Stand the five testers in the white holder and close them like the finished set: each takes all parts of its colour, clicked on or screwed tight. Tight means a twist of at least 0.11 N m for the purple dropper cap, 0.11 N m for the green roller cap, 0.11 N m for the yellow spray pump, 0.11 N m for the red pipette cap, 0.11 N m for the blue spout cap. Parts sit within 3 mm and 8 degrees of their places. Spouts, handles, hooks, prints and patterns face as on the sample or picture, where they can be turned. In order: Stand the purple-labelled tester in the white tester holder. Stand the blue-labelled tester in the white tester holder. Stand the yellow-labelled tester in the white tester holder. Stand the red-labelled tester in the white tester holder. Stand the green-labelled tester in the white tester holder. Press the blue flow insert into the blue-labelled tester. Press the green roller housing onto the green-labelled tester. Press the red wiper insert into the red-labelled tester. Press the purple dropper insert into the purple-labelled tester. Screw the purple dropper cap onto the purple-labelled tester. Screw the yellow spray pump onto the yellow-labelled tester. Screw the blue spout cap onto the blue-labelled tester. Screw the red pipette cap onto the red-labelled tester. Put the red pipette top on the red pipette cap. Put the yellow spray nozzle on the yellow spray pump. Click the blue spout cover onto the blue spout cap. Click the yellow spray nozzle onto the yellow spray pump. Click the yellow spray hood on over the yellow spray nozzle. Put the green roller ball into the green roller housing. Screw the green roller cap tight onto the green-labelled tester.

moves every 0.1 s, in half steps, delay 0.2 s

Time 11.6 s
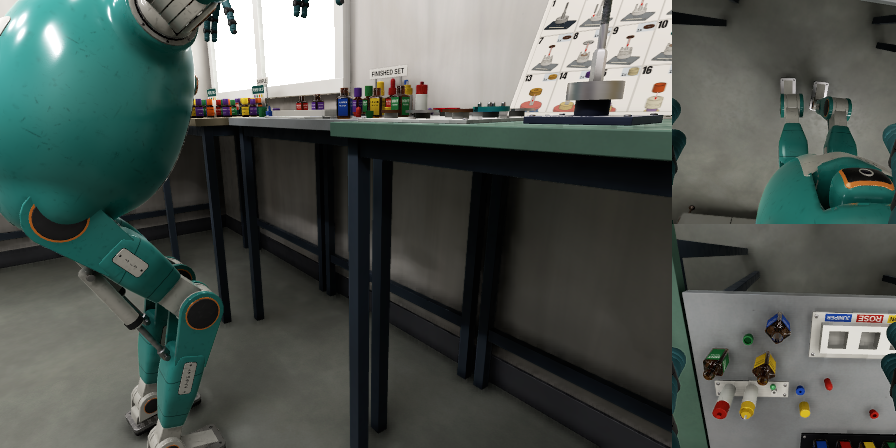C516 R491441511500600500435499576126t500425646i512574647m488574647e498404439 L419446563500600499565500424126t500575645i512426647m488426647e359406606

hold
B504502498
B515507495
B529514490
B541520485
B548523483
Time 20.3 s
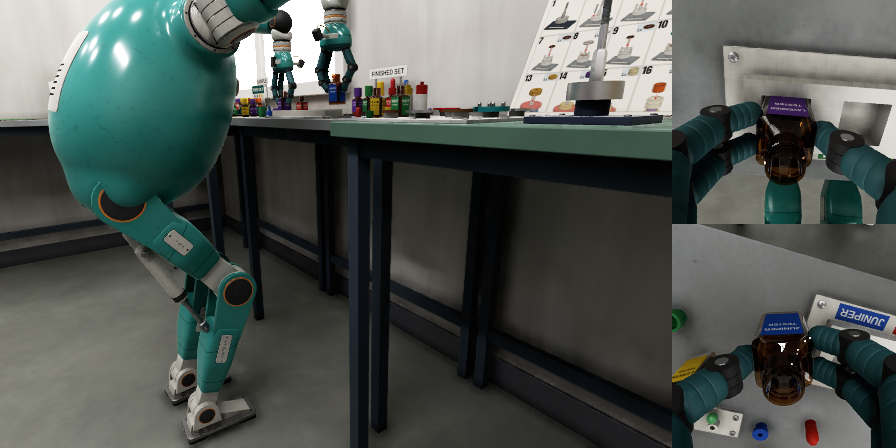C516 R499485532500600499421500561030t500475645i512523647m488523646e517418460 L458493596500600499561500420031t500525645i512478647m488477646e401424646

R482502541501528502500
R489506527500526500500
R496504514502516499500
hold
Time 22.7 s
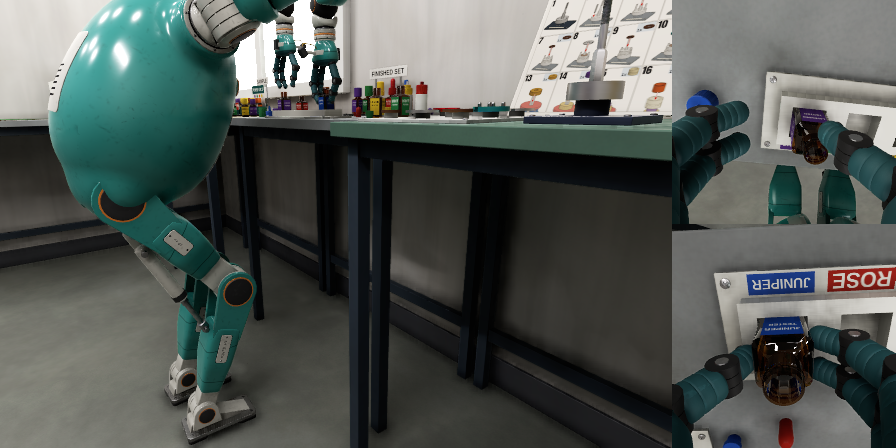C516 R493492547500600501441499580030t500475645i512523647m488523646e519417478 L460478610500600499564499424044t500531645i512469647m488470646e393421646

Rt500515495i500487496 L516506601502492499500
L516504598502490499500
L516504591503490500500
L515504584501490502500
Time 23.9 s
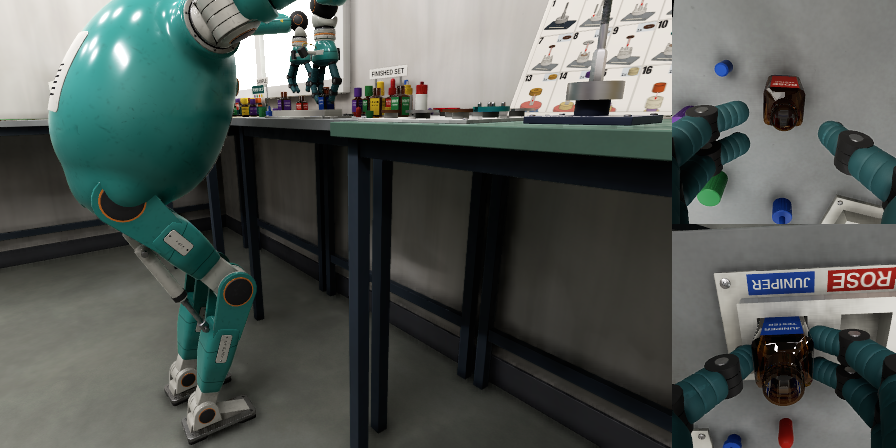C516 R493492547500600501441499580030t500475645i512523647m488523646e518416478 L468480658501600500578499438045t500531645i512469647m488470646e392427649

hold
hold
R500502500t500508498i500493498m500494498 L500516497
Rt500499500i500499500m500499500 L499534496
Rt500498500i500502500m500501500 L499546498
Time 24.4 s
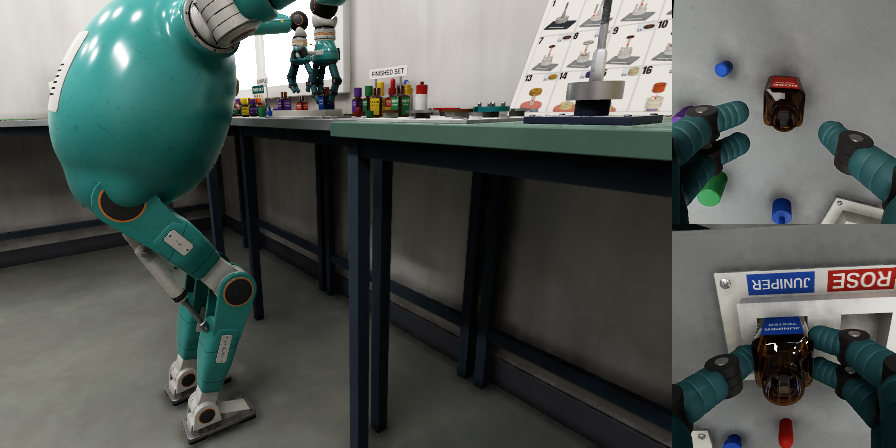C516 R493492547500600501441499580030t500475645i512523647m488523646e518416478 L468481657501600499579499438045t500531645i512469647m488470646e392427649

R500500500t500498500i500503500m500503500 L500548500e500508503
Rt500497500i500504500m500504500 L500544500e503510503
Rt500497500i500504500m500504500 L502534499t500496500i500504500m500504500e503512503
Ri500504500m500504500 L500522500t500495500i500505500m500505500e501506502
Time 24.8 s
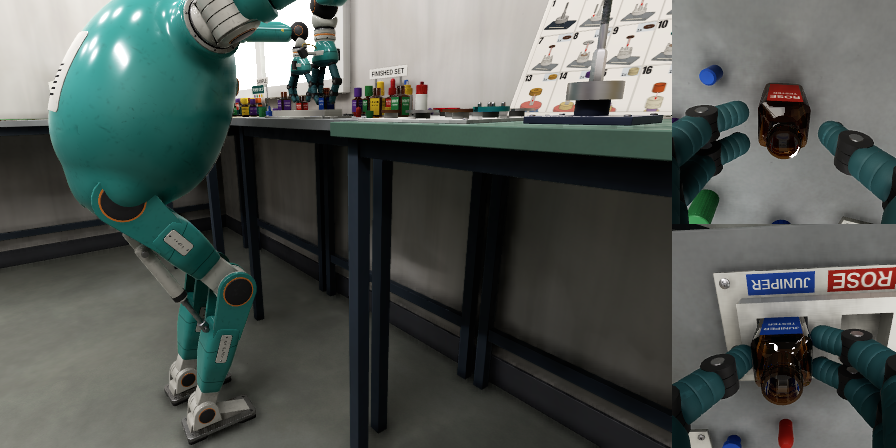C516 R493493547500600501441499580035t500472645i512525647m488525647e518416478 L467491657501600499579499438045t500531645i512469647m488470646e392430650

R500496500 L500508500i500505500e498504501
R500482500 Lt500495500i500505500m500505500
R500468500t500499500 Lt500495500i500505500m500505500
R500450500 L500500500t500498500i500505500
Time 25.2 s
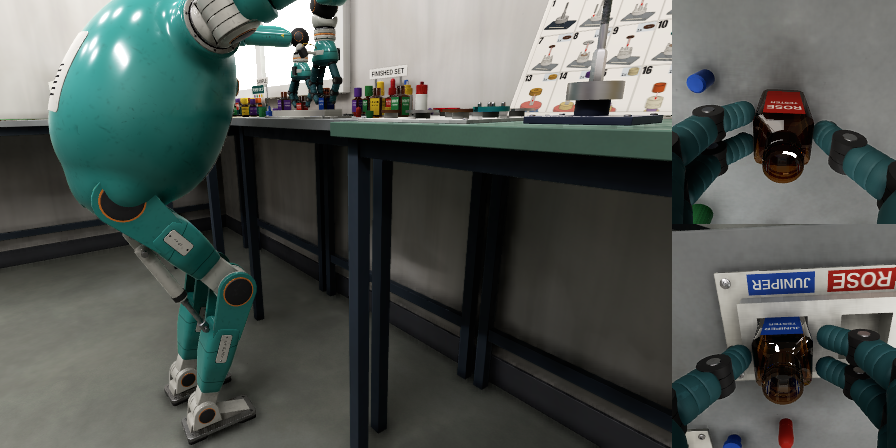C516 R493492547500600501441499580042t500470645i512529647m488529647e518416478 L468495657501600499578499438036t500527645i512474647m488474646e392431650

R505442496498498501500t500499500i500501500m500501500 L500498500t500497499i500503499m500502499
R530450480498488501500 L501490494500494500500t500491497i500507498m500506498
R562466465500478500500e497504443 L503480485500486500500t500484494i500511496m500510496
R580486452500474500500e499516433 L506478464500476500500t500483494i500512496m500511497
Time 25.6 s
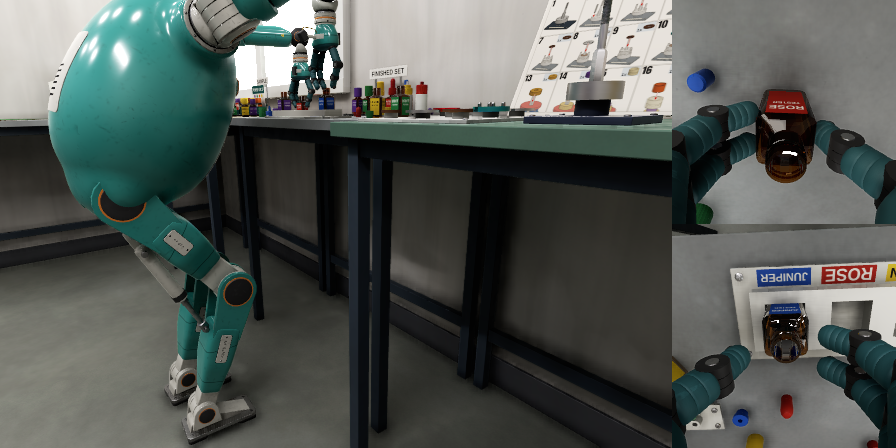C516 R494481546500600500439499579044t500469645i512530647m488530647e517413476 L467494657501600499579499439033t500526646i512476647m488476647e392432650

R584498448500472500500e499524436 L511480444500470500500i500513496m500512497
R581506451500472500500e498526444 L512484430500466500500
R574506457499472498500 L515484420498466501500
R562508462499472498500 L513486422498466501500
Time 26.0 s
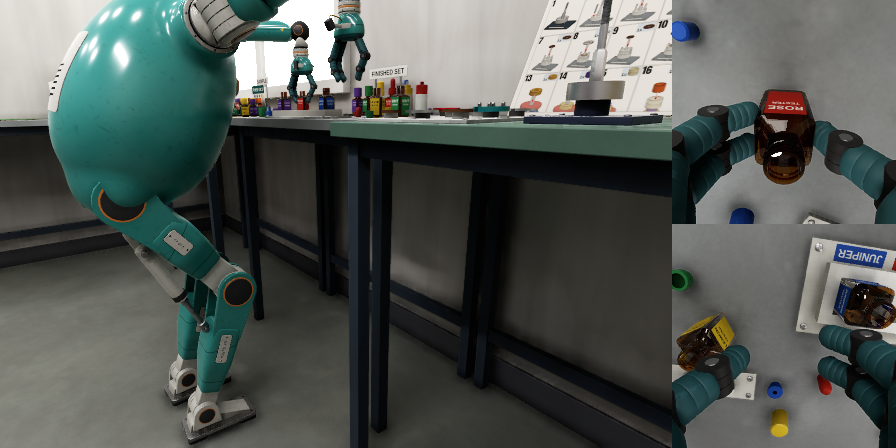C516 R511478536499600501425499566044t500469645i512531647m488530647e517416462 L469490648501600500589499455031t500524645i512477646m488476646e393429650

R550506469500472500500 L511490429500466500500e521480488
R536506478500472500500 L508492441500464500500
R525504487500474497500 L509492451498464501500
R513502494500484497500 L506496464498466501500
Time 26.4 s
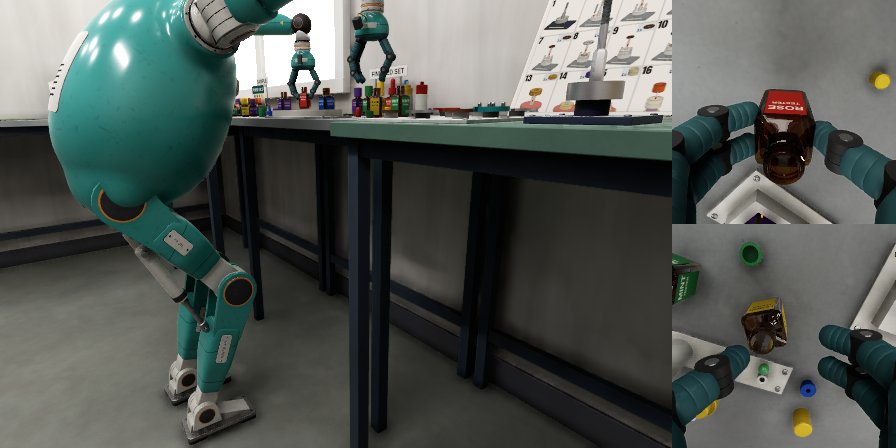C516 R524480528499600501413499549044t500469645i512531647m488530647e516421454 L472487631501600500598499479031t500524645i512477646m488477646e397426647

R504500499500494500500 L504498473500468500500
R500500500 L503498487499480498500
hold
hold
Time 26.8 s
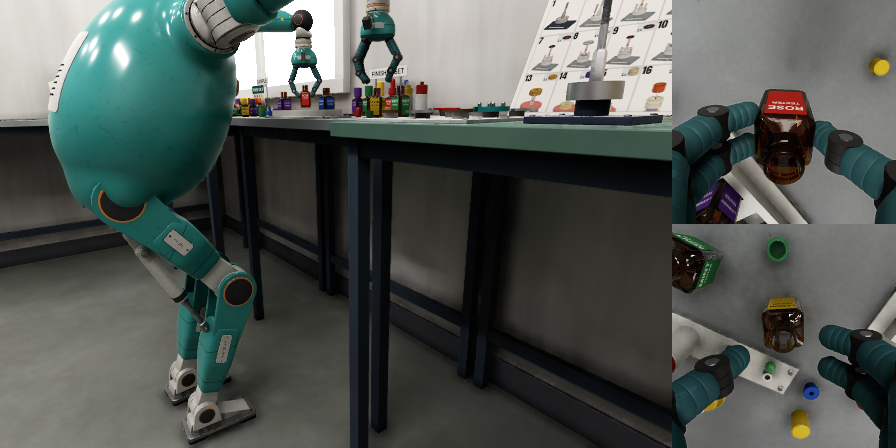C516 R527480527500600501408499539044t500469645i512531647m488530647e516422452 L473487624500600500600500504031t500524645i512477646m488477646e401424646

R500516500
R502534499500498500500
R500546497
R500548500e504508502
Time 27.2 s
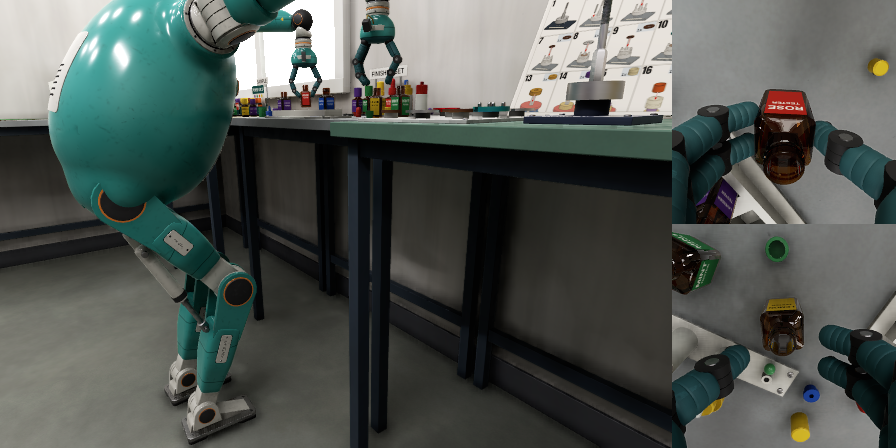C516 R527483527500600501408499539044t500469645i512531647m488530647e516422452 L473486624501600499600499504031t500524645i512477646m488477646e400424646

R498542501e503502503
R500532500t500504500i500496500m500496500e503504503
R500522500i500495500m500495500e503508500
R500510500t500505500i500495500m500495500
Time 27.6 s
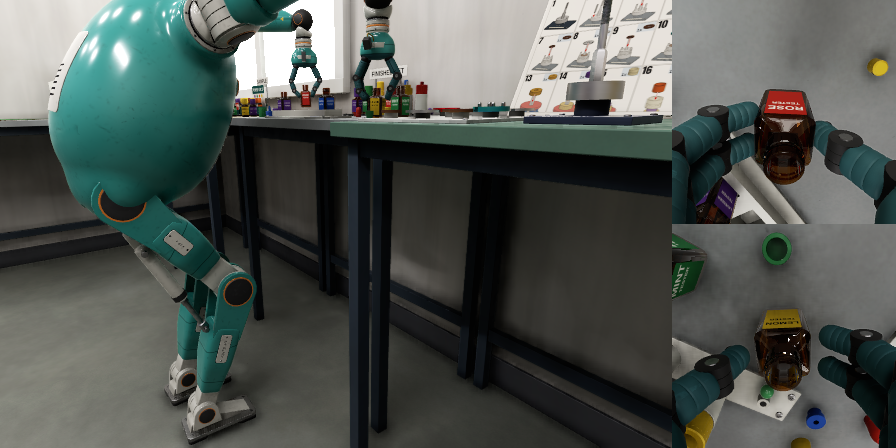C516 R527492527500600500408500538044t500469645i512530647m488530647e517424452 L473486624501600499600499504031t500524645i512477646m488477646e400423646

R500502500t500504500i500495500m500495500
Rt500504500i500495500m500495500
Rt500502500i500495500m500495500
R500498500500502500500t500503499i500498499m500498499
R500484500500504500500t500509497i500494498m500494498
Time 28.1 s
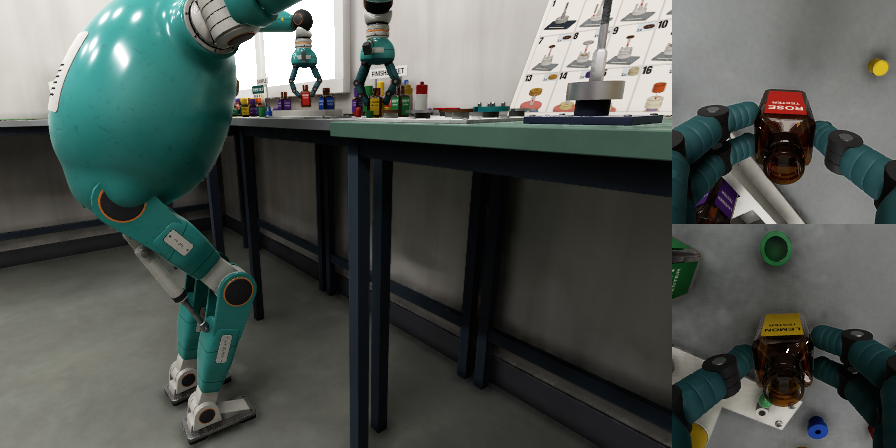C516 R527494527500600501408500538034t500474645i512525647m488525647e518425452 L473486624501600499600499504031t500524645i512477646m488477646e400424646

R497468503500506500500t500516495i500490497m500490497
R488450510500510500500t500517494i500488496m500488496
R475438520500514500500t500516495i500487496
R460436536500514500500m500487496
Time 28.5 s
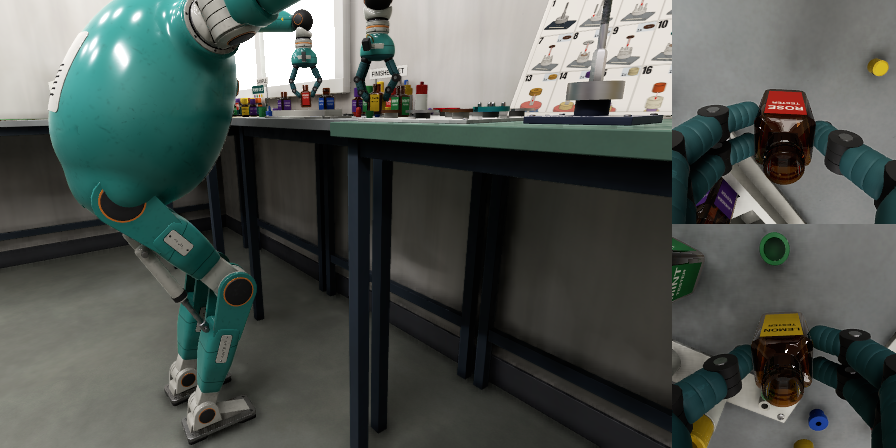C516 R527491527500600501409499541031t500475645i512524647m488523646e517424452 L473486624501600499600499504031t500524645i512477646m488477646e400424646

R444442549500514500500e500464547
R435452556500516500500e499462558
R430462560500516500500e498466564
R429472564500514500500e496468571
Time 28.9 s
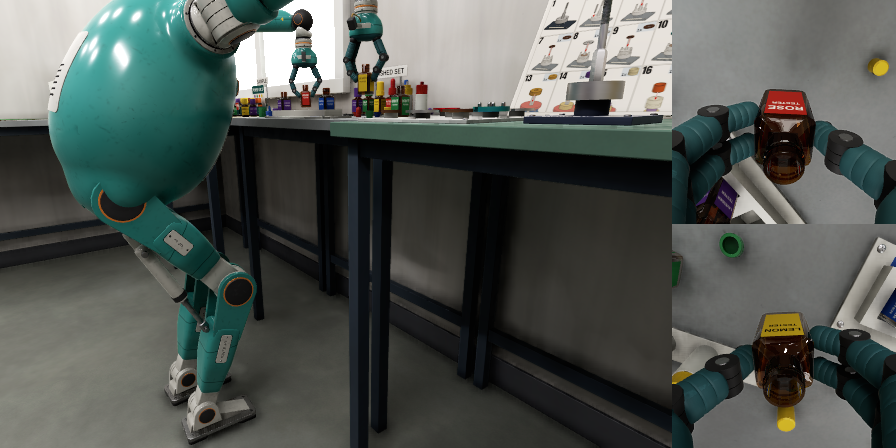C516 R518478534500600501414499550030t500476645i512523646m488523646e517419458 L473486624501600499600499504031t500524645i512477646m488477646e400423646

R426478567500514500500e493468576
R424488568501516502500e490472579
R424496568501516502500e485476582
R424508565500514500500e482480582
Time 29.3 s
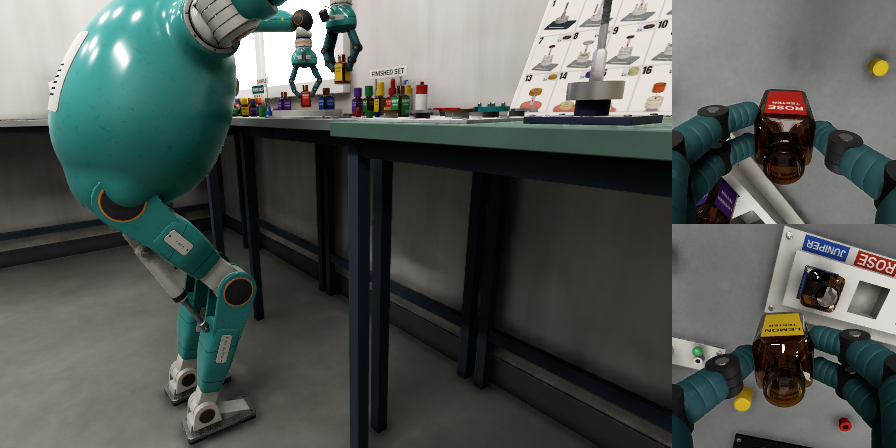C516 R502471548500600500420500560030t500476645i512523646m488523646e516411474 L473486624501600499600499504031t500524645i512477646m488477646e401423646

R426516564501514502500e481488583
R435528559501516502500e480494576
R443538550500516500500e481500571
R458544537500514500500e486506556
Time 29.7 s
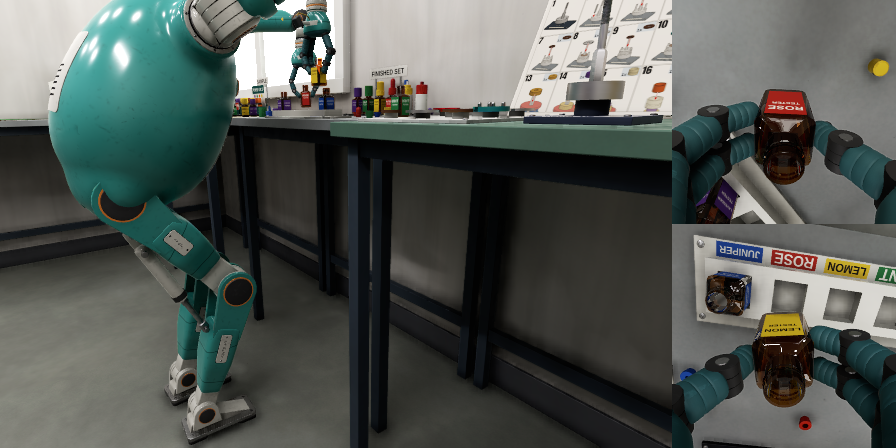C516 R485472563500600500427500569030t500476645i512523646m488523646e512407492 L473486624501600499600499504031t500524645i512477646m488477646e401423646

R474546524501514502500e494510536
R486542511501516502500
R495532504500514500500
R498516501500508500500
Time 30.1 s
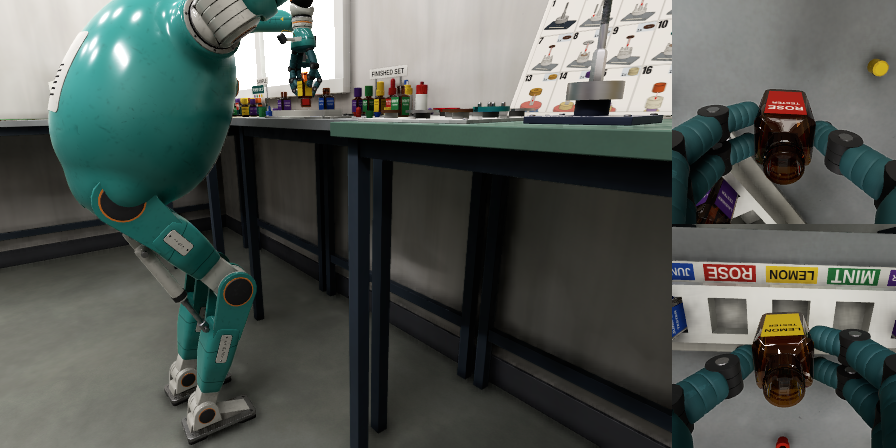C516 R476482571500600500436500577030t500476645i512523646m488523646e509408505 L473486624501600499600499504031t500524645i512477646m488477646e400423646

hold
hold
hold
R500504500
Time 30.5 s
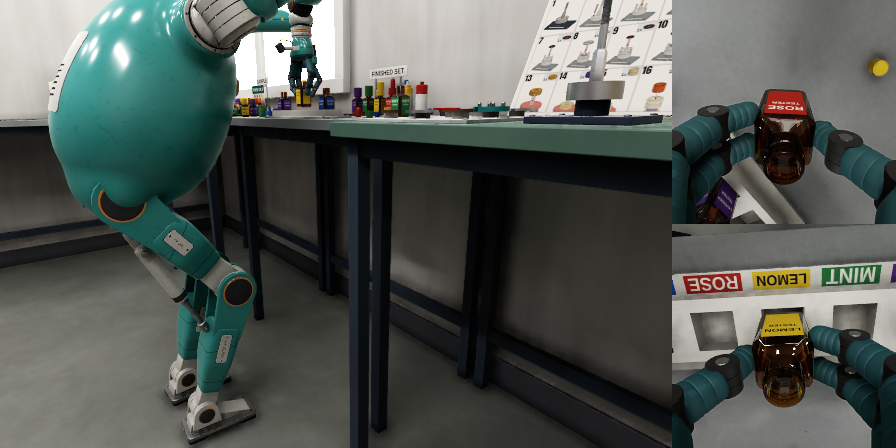C516 R475486572499600500441500581030t500476645i512523646m488523646e509409507 L473486624501600499600499504031t500524645i512477646m488477646e400424646

R501510502
R501516502
R500518500
R499518498
R500516500
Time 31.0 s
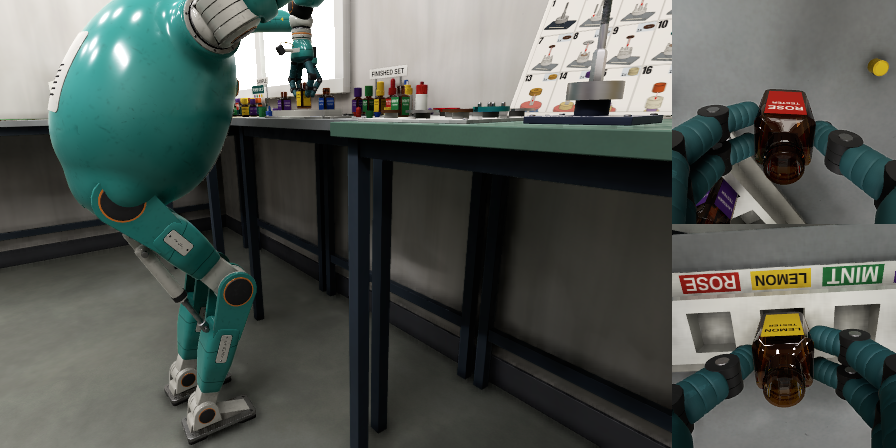C516 R475488572499600500441500581030t500476645i512523646m488523646e509410508 L473486624501600499600499504031t500524645i512477646m488477646e400424646

R500514500
R500512500
hold
hold
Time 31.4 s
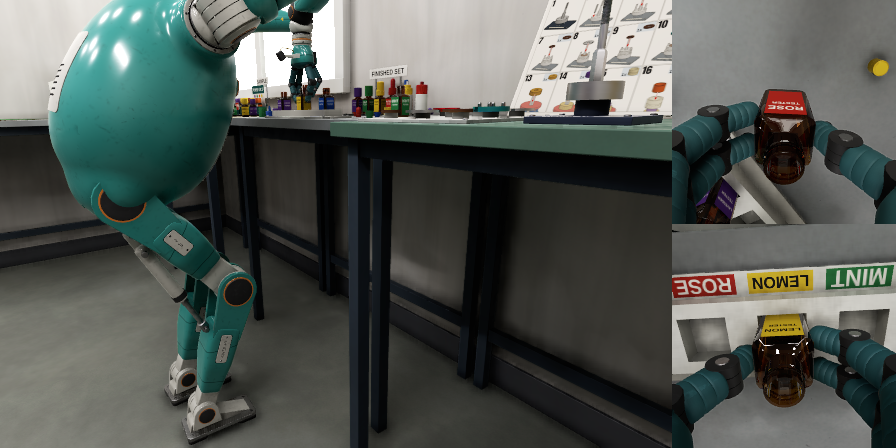C516 R475492572499600500441500581030t500476645i512523646m488523646e510412509 L473486624501600499600499504031t500524645i512477646m488477646e400424646

hold
R500502500t500508498i500493499m500494499
Rt500499500i500499500m500499500
Rt500499500i500502500m500502500
Rt500498500i500503500m500503500
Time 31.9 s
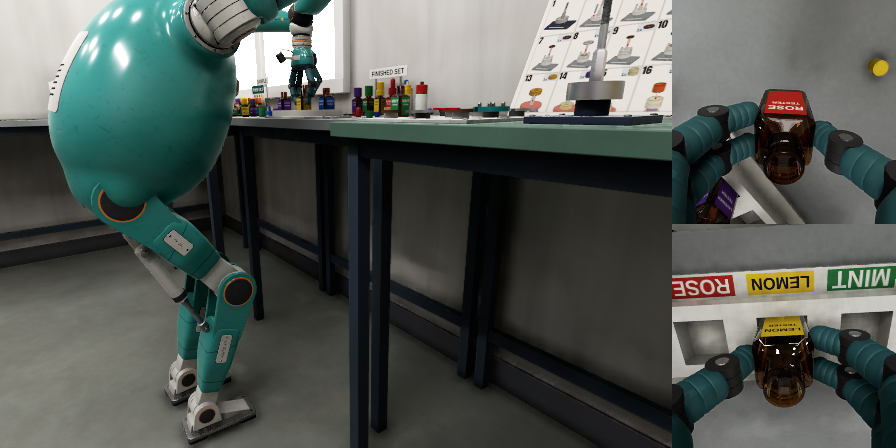C516 R475493572499600500441500581031t500475645i512524646m488523646e510412509 L473486624501600499600499504031t500524645i512477646m488477646e400424646

Rt500497500i500504500m500504500
Rt500497500i500504500m500504500
hold
R500498500t500498500i500502500m500502500
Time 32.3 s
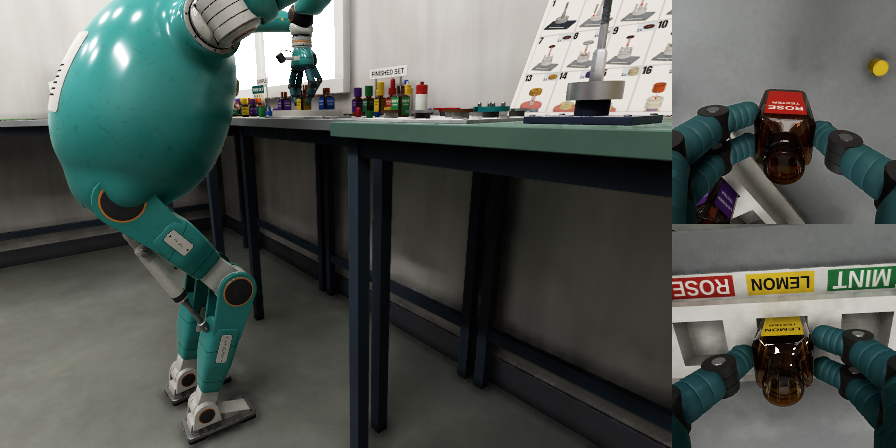C516 R475493572499600500441500581036t500473645i512526647m488526647e510412509 L473486624501600499600499504031t500524645i512477646m488477646e400424646

R500482500
R500462500t500498500i500502500m500502500e493478488 L500498497500498500500
R500444497e490472482 L501488489500492500500
R506436492i500501500e492472475 L502478475501486502500
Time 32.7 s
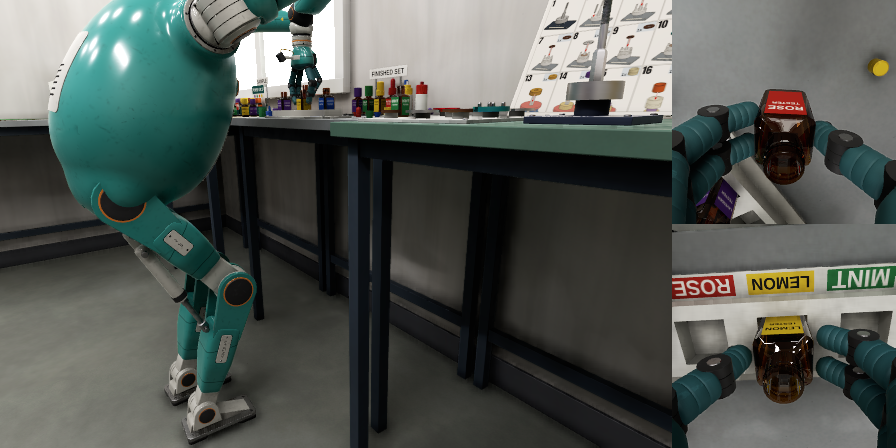C516 R475491572499600500441499581042t500470645i512529647m488529647e510412508 L473487624501600499600499504031t500524645i512477646m488477646e400424646

R531444469 L509472451501484502500
R558460442 L514470429500484500500
R571478423 L515468412500484500500
R574490420e524510400 L516466404500482500500e543468464
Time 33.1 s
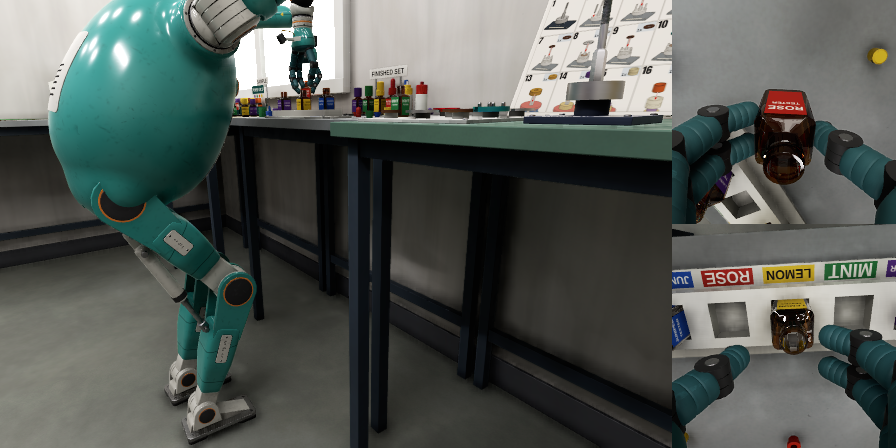C516 R478479569500600500441499581044t500469645i512530647m488531647e509406502 L474482618500600500599500513031t500524645i512477646m488477646e403421644

R573498422e516512401 L517466398498482501500e548464458
R573502422e513520403 L517468398498484501500
R576504422e509526407 L518472397500484500500
R576506422e503528409 L518476397499484498500
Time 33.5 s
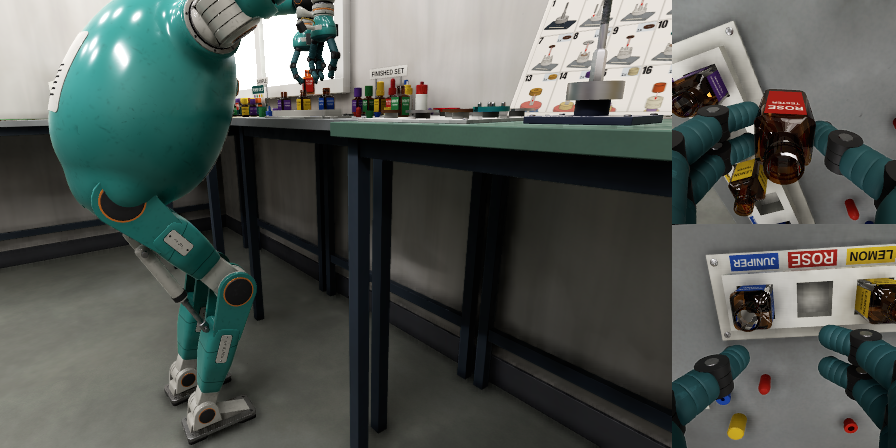C516 R494476552499600501441499581045t500469645i512530647m488531647e515409480 L478475598500600500597500526031t500524645i512477646m488477646e413414636

R576504422e497528414 L517480395499482498500
R576506422e491528417 L515490396498482501500
R576508422e487528422 L516516406498484501500
R574508423e485528432 L513542425500484500500
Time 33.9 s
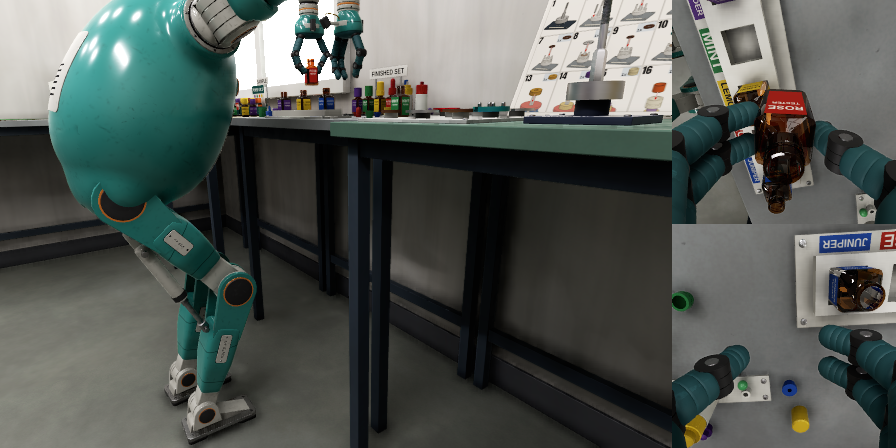C516 R511477535499600501441499581045t500469645i512530647m488531647e515415460 L482470575501600500592500538031t500524645i512477646m488477646e424408624

R571508429e484526440 L509558454499484498500
R566510432e485524450 L503562482499484498500
R555506441e484516459 L500552497500482500500
R546506452 L500540500500484500500
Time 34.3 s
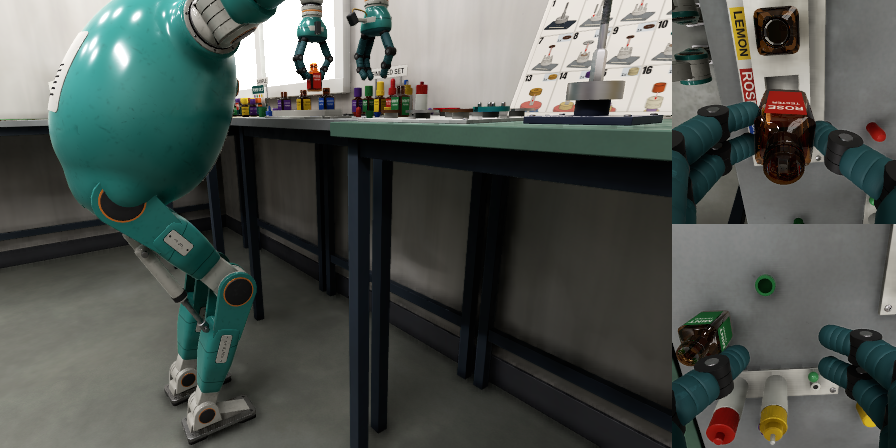C516 R527479518499600500441499581045t500469645i512530647m488531647e512421444 L484478558500600500587500550031t500524645i512477646m488477646e433408614

R535504464 L500520500497490500500
R524504475 L500506500
R511502488500502500500 L500500500500500500500
hold
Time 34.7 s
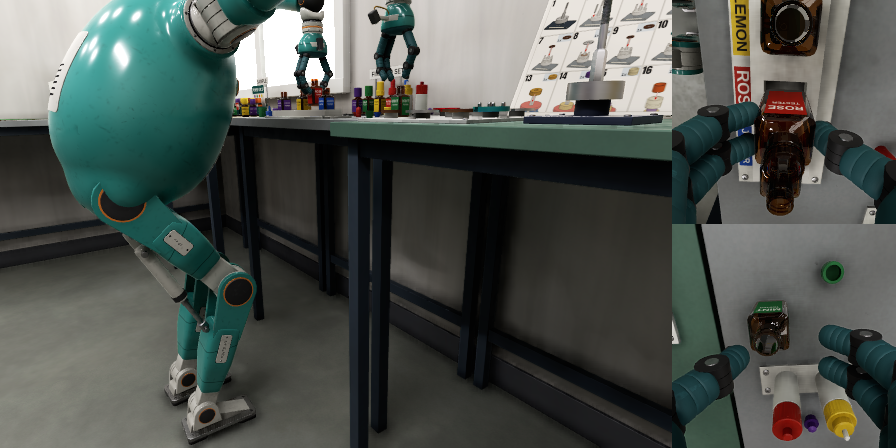C516 R538480507500600500441500581045t500469645i512530647m488531647e510424437 L484486558500600499581500559031t500524645i512477646m488477646e435411614

R500500500
hold
R501502502
R501516502 L500504503t500485496m500513496
R500532500 L498510504
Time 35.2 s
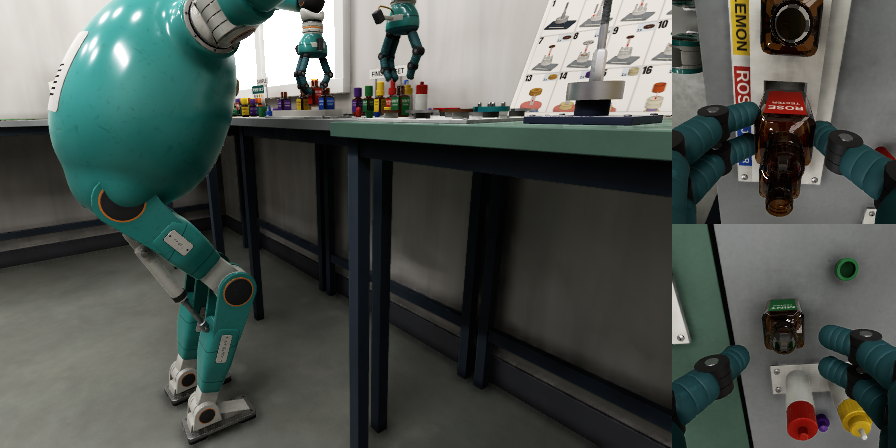C516 R539480505500600500442499581045t500469645i512530647m488531647e509425436 L484487558500600499581500559031t500524645i512477646m488477646e436411613

R500544500 L498516504
R500550500 L498518501
R500544500 L500518500
R500534500t500504500i500495500m500496500 L500516500
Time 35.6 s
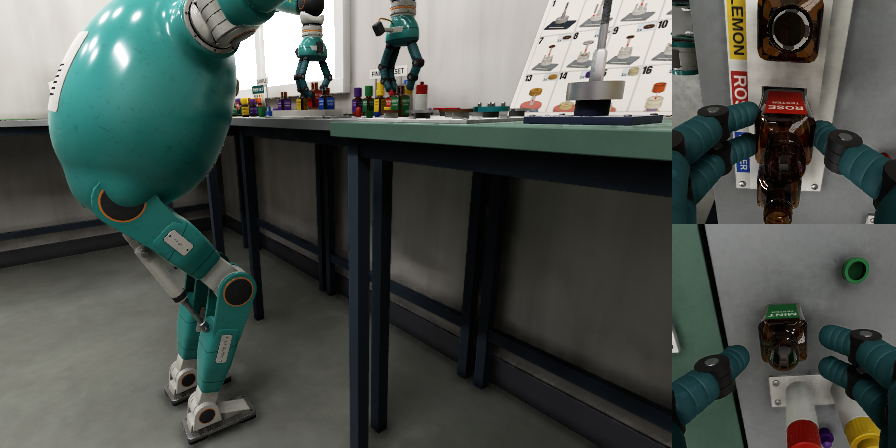C516 R539488505500600500442500581045t500469645i512530647m488531647e510426436 L484489559500600499581500559031t500524645i512477646m488477646e436412614

R500520500t500505500m500495500 L500514500
R500510500i500495500m500495500 L500512500
Rt500505500i500495500m500495500
Rt500504500i500495500m500495500
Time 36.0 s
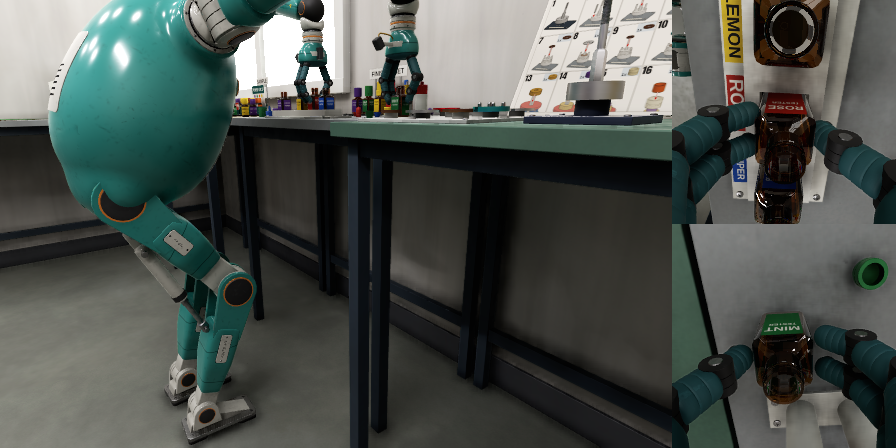C516 R539494505500600500442500581038t500472645i512527647m488527647e510427436 L484493559500600499581500559031t500524645i512477646m488477646e437414614

Rt500502500i500495500m500495500
Rt500503499i500497499m500498499
Rt500509497i500493498m500494498 L500500500t500488496i500510497m500509497
Rt500516495i500490497m500490497 Lt500496499i500503499m500503499
Ri500489496m500490497 L500502500t500501500i500499500m500499500
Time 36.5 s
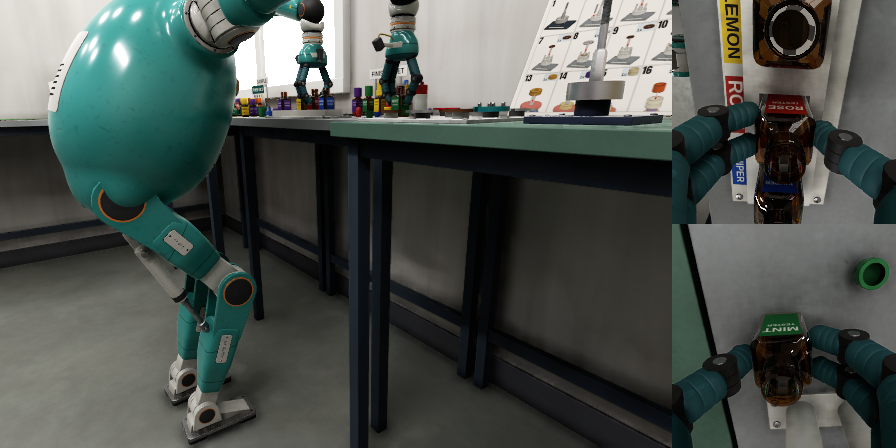C516 R539494505500600500442500581033t500474646i512524647m488524647e510428437 L484493559500600499581500559031t500524645i512477646m488477646e437414614

Rm500489497 Lt500502500i500498500m500498500
L500502500501500502500t500503500i500497500m500497500
Rt500513496i500489497 Lt500504500i500496500m500496500
R498498501m500490497 Lt500505500i500496500m500496500
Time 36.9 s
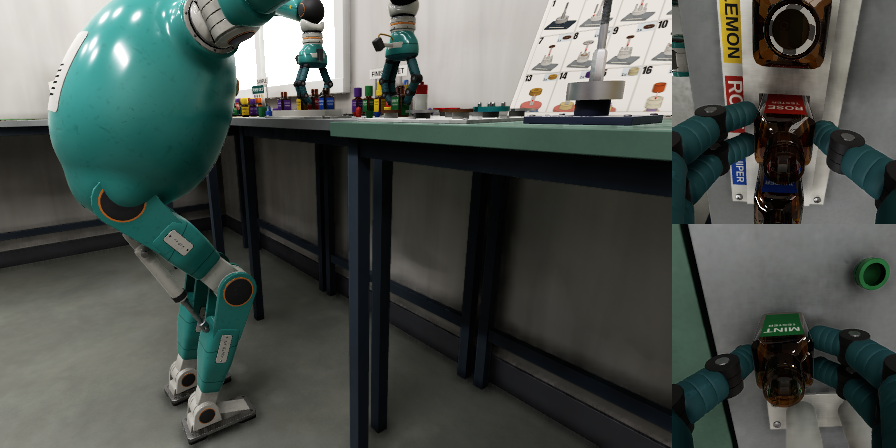C516 R539494505500600500442500581031t500476645i512523646m488524646e510428436 L484493559500600499581500559035t500526645i512475647m488475646e437414614

R495488507500506500500 Lt500503500
R487476516500514500500 L500496500
R473468530500524500500 L500482500
R457462546500530500500 L500464500t500496500i500504500m500504500
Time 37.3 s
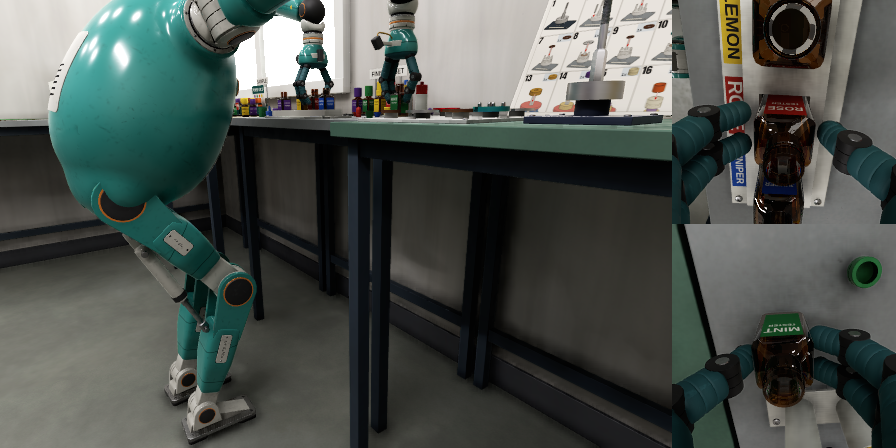C516 R539493506500600500445500583031t500475645i512523646m488524646e511427437 L484493558499600500581501559043t500531646i512471647m488471646e437414614

R445458559500532500500e511472538 L500446500t500495500i500505500
R438458567500532500500e511464548 L499438508t500495500i500505500m500505500
R435458569500532500500 L503450544t500495500i500505500m500505500
R435460569500534500500 L508470585t500495500i500505500m500505500
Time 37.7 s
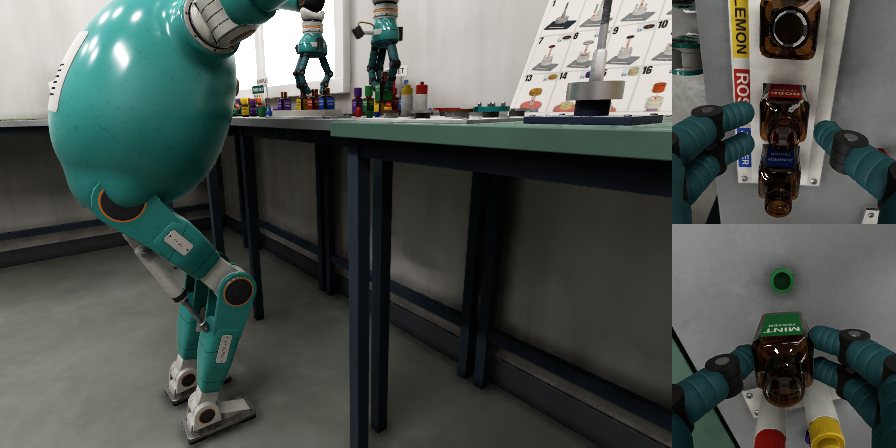C516 R529484517500600500464499593031t500475645i512523646m488524646e512424442 L484484559500600500581500559037t500527646i512474647m488473646e435411614

R435464572500534500500 L511486605i500505500m500504500
R433464573501532502500 L511494608i500502500m500502500
R433466573501532502500e499460574 L510496606t500493498i500505499m500505499
R433468573500534500500e493456579 L509498605t500498500i500502500m500501500
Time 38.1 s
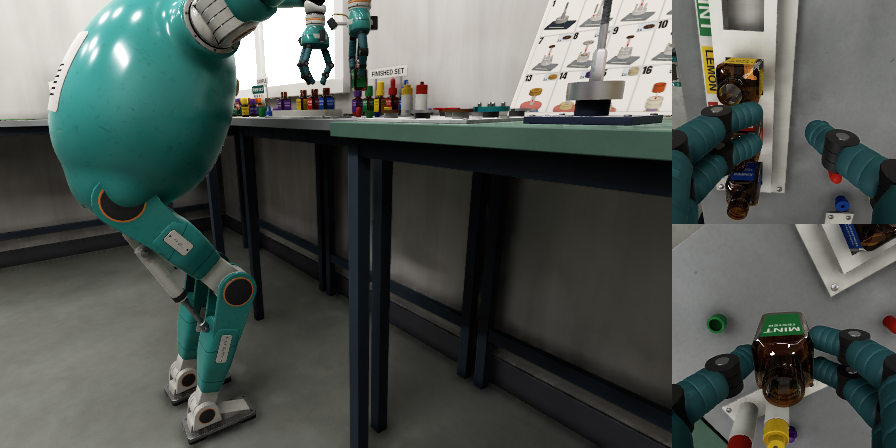C516 R514476533500600500488500599031t500475645i512523646m488524646e515416455 L486478577500600499581501559026t500522645i512479647m488478646e428411622

R433472573500534500500e488460580 L510500606502500499500t500500501i500501500
R432474575501534502500 L511502608t500503501
R432480575501534502500e489480584 L510502606i500499500e475512523
R432484575500532500500e485484588 L509502605
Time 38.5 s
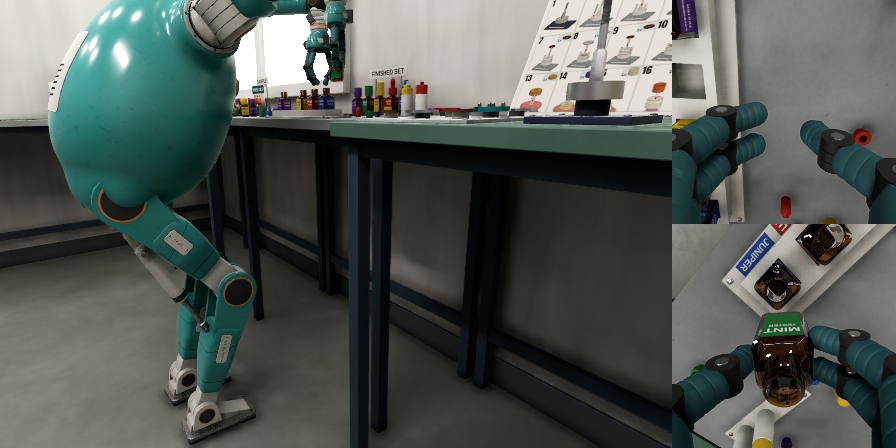C516 R499469549500600500514500599031t500475645i512523646m488524646e513407473 L488478600500600499581500559022t500520646i512481646m488480646e421415631

R432490575500532500500e475480589 L510502600
R430496576501534502500e473490587 L510504593
R430508576501534502500e475502589 L508504579
R433522573501532502500 L507502565
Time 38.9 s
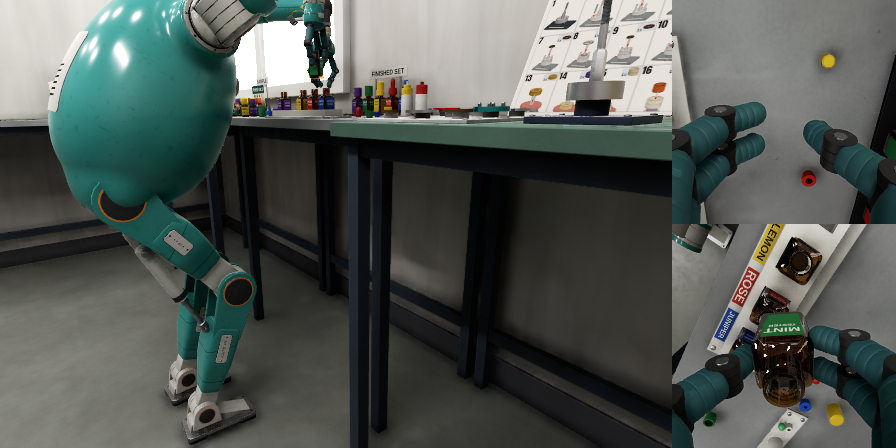C516 R484466565500600500538500593031t500475645i512523646m488524646e509402492 L490478623500600500581500559024t500522646i512480646m488480646e416418636

R443538563500532500500 L504502549
R453554550500534500500 L501502533
R468560534503534500500 L503500516
R483558520503532500500
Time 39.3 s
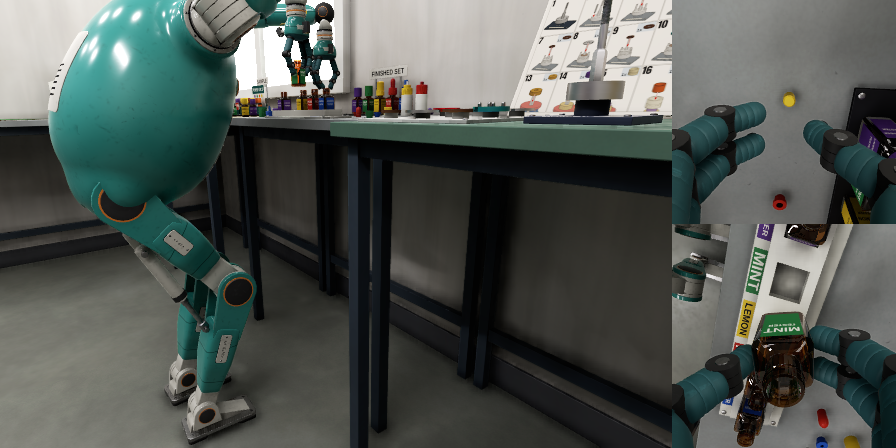C516 R470473580499600500560501580031t500475645i512523646m488524646e502403511 L491479636500600500581500559024t500522646i512480646m488480646e416421638

R492548509500532500500
R495538504500530500500e492502512
R498520501500518500500
R500504500500506500500
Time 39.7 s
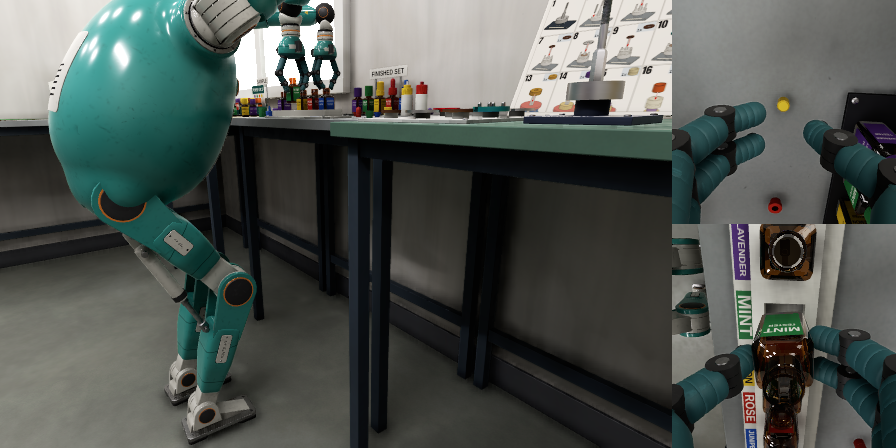C516 R466484584499600500578500563031t500475645i512523646m488524646e500406519 L492479637500600500581500559024t500522646i512480646m488480646e416421638

R502498499
hold
R500500500
R500506500
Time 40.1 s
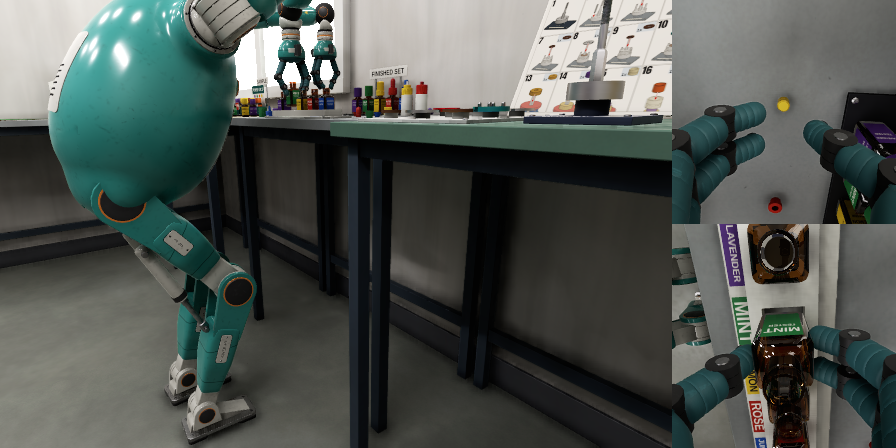C516 R466486584499600500581501559031t500475645i512523646m488524646e499406520 L492479637500600500581500559024t500522646i512480646m488480646e416421638

R500512500
R500514500
R500516500500502500500
R500518500
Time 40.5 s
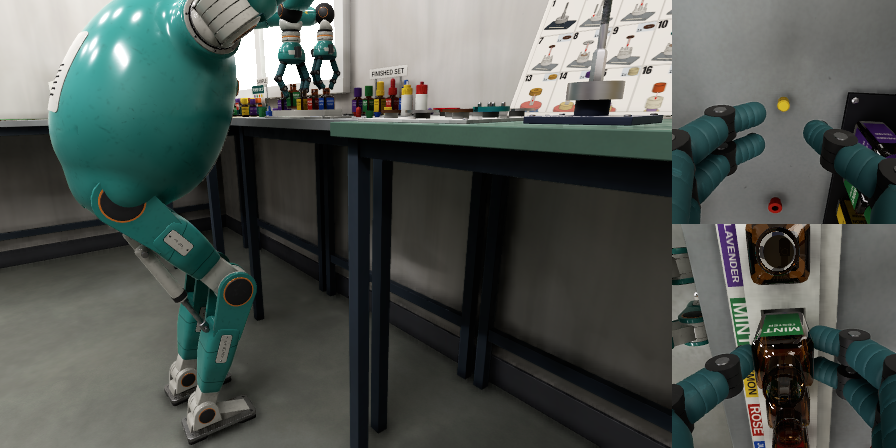C516 R466488584499600500581500559031t500475645i512523646m488524646e499407520 L492479637500600500581500559024t500522646i512480646m488480646e416421638

R500518500
R500514500
R500510500
R502506499
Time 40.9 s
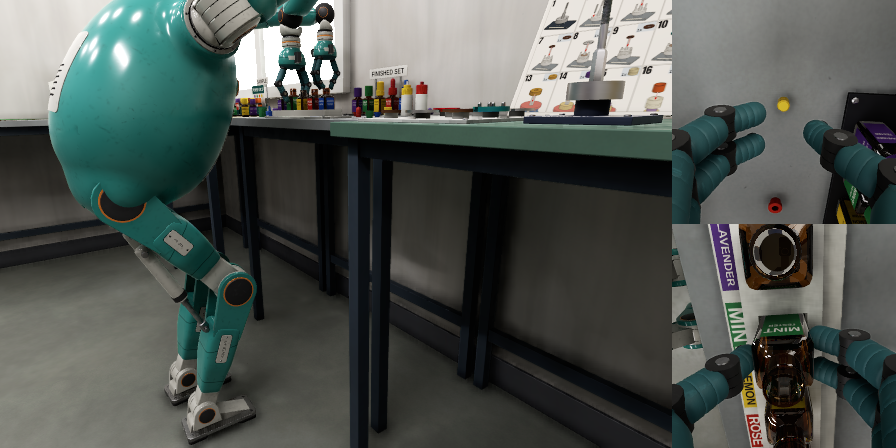C516 R466492584499600500581500558031t500475645i512523646m488524646e499408521 L492479637500600500581500559024t500522646i512480646m488480646e416421638

hold
R500500500
hold
Rt500510497i500492498m500492498
R500500500t500503499i500497499m500497499
R500502500t500499500i500501500m500501500
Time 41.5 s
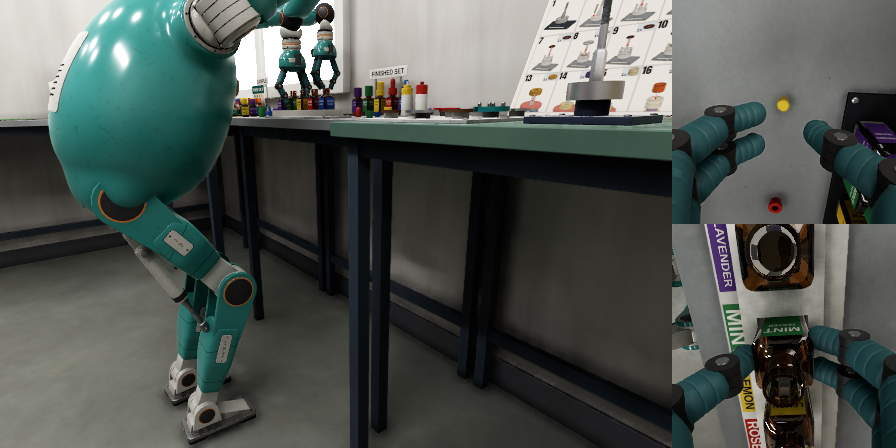C516 R466493584499600500581500558031t500475645i512524647m488524646e500409522 L492479637500600500581500559024t500522646i512480646m488480646e416421638

Rt500498500i500502500m500502500
Rt500497500i500503500m500504500
Rt500496500i500504500m500504500
Ri500504500m500504500
hold
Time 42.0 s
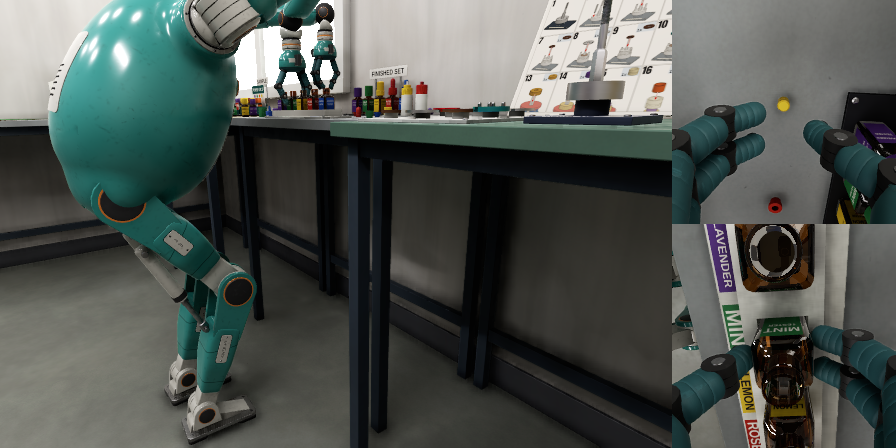C516 R466493584499600500581500558036t500472645i512526647m488526647e500409522 L492479637500600500581500559024t500522646i512480646m488480646e416421638

R500496500i500502500
R500482500t500499500
R500464500t500504500i500495500m500496500
R500446500m500495500e493474485
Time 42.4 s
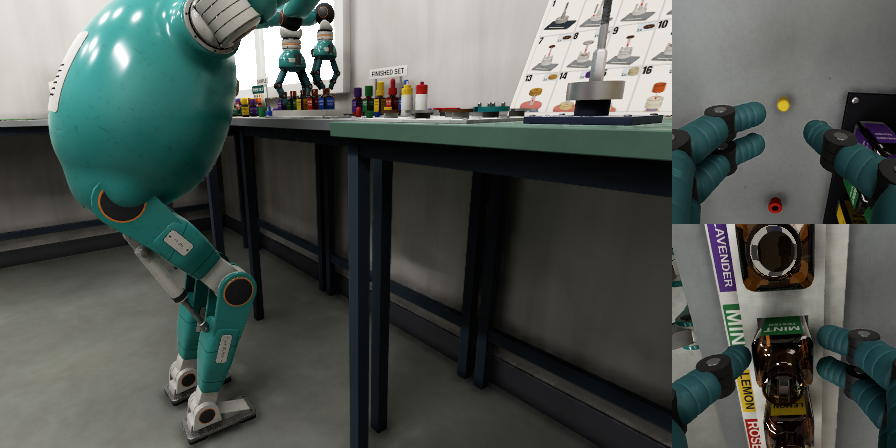C516 R466492584499600500581500558042t500470645i512529647m488529647e500409522 L492479637500600500581500559024t500522646i512480646m488480646e416421638

R507438496500496500500t500505500i500495500e493472479
R534450482500482500500t500505500i500495500m500495500
R568470467500470500500t500505500i500495500m500495500
R588488459500464500500t500504500m500495500
